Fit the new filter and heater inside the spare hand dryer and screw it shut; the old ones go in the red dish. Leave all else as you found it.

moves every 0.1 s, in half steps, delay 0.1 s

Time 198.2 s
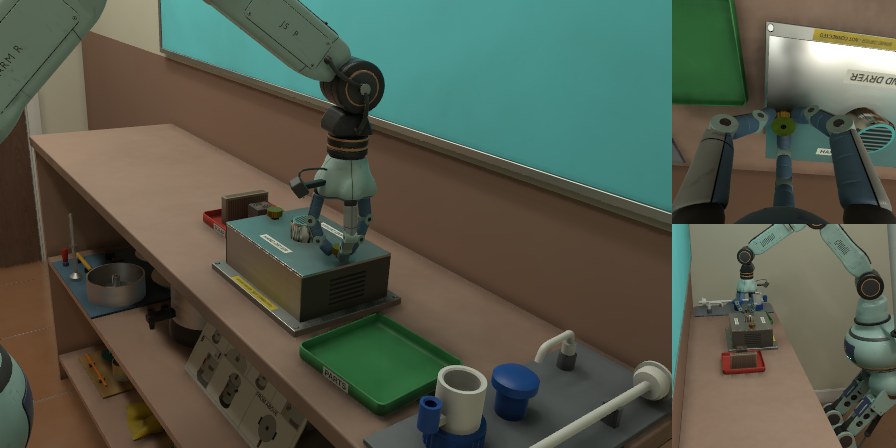C522 R505605477500600500478500598020t500481646i515509646m484509646e434498449

R500502500501620501500
R500502500501612501500t500513494i483491491m516489491
R500502500500570500500t500505498i494497497m506496497
R500502500500524500500t500499500i501500500m499501500
Rt500497500i503501500m498502500
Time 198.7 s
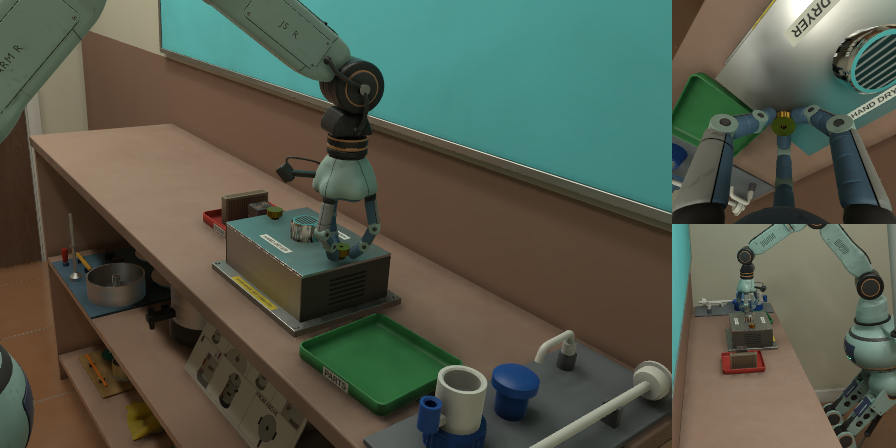C522 R505605477500600500561500580021t500481646i516508646m484509646e434498449

Rt500495500i504502500m496502500
Rt500493500i506504500m494503500
Rt500495501i505504501
hold
R501500501
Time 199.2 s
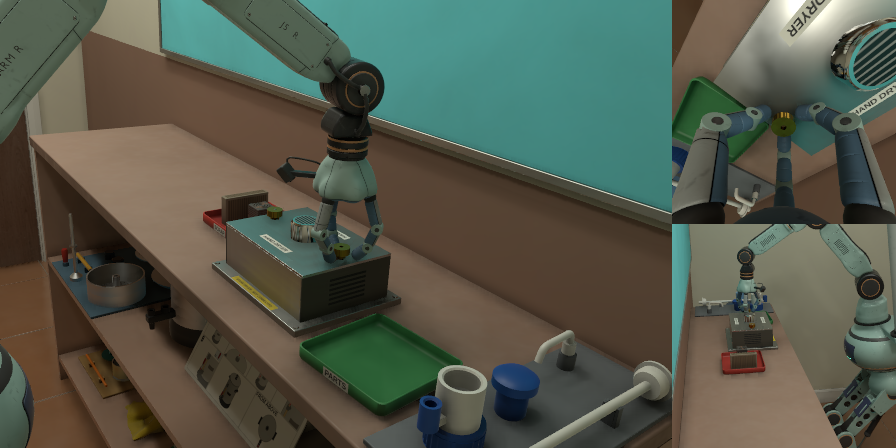C522 R505605477500600500562500578035t500474646i522512646m478513646e434498449

R509496510
R514492522
R504494531
R491496538t500503499
R499498538t500507498
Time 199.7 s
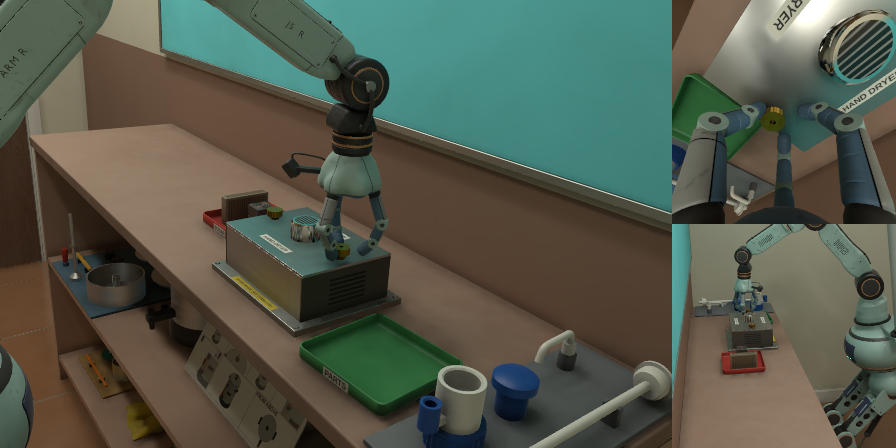C522 R506604481500600500562500579042t500467648i523513647m477514646e435500450

R518500532t500509498
R533502513t500508498
R540500494t500507498
R536500471t500502499
R522500459t500498500
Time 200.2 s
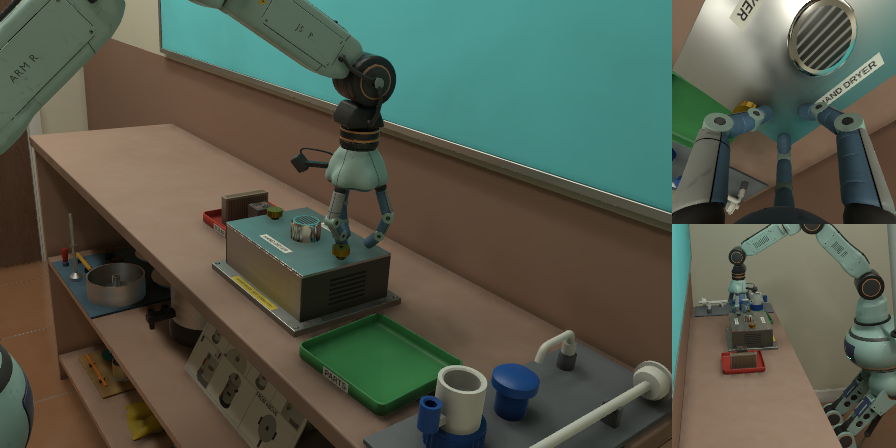C522 R510604487500600500562500578034t500478645i523513647m477514646e439503453

R501502459t500494502
R484502466t500492503
R470502487t500490503
R461502508t500489503
R459502529t500491502
